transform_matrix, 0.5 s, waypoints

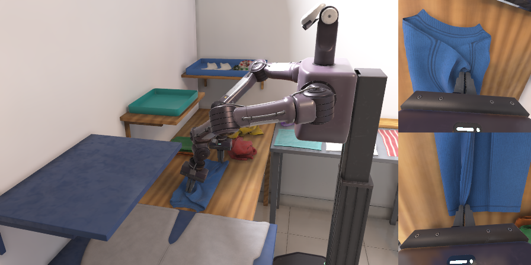R 496 -209 802, 0 0 -100, 100 -2 0, 2. L 570 101 807, 29 0 -96, 96 -1 29, 3. Base. Camera 138 1322 1624, 27 -88 -39, -96 -28 -3
right matrix: 0.016 1.000 -0.003 0.496 1.000 -0.016 -0.004 -0.209 -0.004 -0.003 -1.000 0.802; gripper: 0.002
left matrix: 0.005 0.956 0.294 0.570 1.000 -0.006 0.002 0.101 0.004 0.293 -0.956 0.807; gripper: 0.003
base: 0.000 0.000 0.000

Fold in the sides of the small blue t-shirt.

right matrix: 0.015 1.000 -0.004 0.496 1.000 -0.015 -0.004 -0.208 -0.004 -0.004 -1.000 0.802; gripper: 0.027
left matrix: 0.005 0.956 0.293 0.569 1.000 -0.006 0.002 0.101 0.004 0.293 -0.956 0.807; gripper: 0.027
